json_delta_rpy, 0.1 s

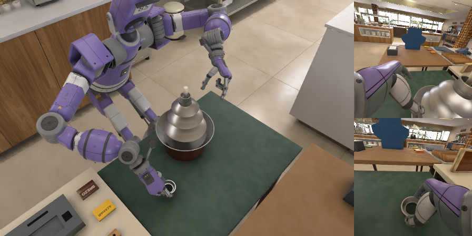R 597 -307 30, 22 41 -88, 88 -47 0, 27, tips 15 17 124, 15 74 125, 6 43 64, -10 42 57. L 541 45 261, 0 -64 -77, -100 0 0, 53, tips 15 0 125, 15 -93 126, 6 -44 74, -10 -40 66. Base. Camera 946 -652 977, -44 51 -74, 77 64 -1

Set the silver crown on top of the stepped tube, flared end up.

{"right": {"position": {"x": -0.7, "y": 1.1, "z": 15.6}, "rotation": {"roll": 0.0, "pitch": 0.0, "yaw": 0.2}, "grip": 0.13}}
